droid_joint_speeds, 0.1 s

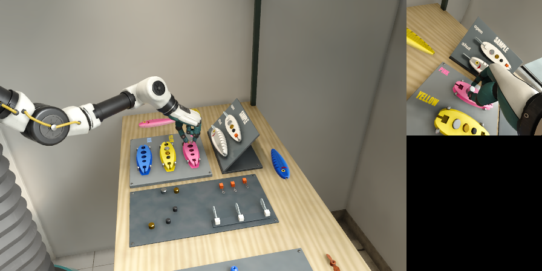R joints 30 11 59 -17 -61 47, 582 -398 49, 0 0 -100, 70 -71 0, 5, tips 15 33 124, 15 61 125, 7 44 65, -10 42 58, -22 41 52. Torso joints 430. Base. Camera -148 -978 646, 69 49 -53, 56 -83 -4

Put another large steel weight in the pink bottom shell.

[-0.03, 0.01, 0.04, 0.01, -0.01, 0.00, 1.00, 0.000, 0.000, 0.000, 0.000, 0.000, 0.000, 0.000, 0.000, 0.000, 0.000, 0.000, 0.000, 0.000, 0.000, 0.000, 0.000, 0.000, 0.000, 0.00]
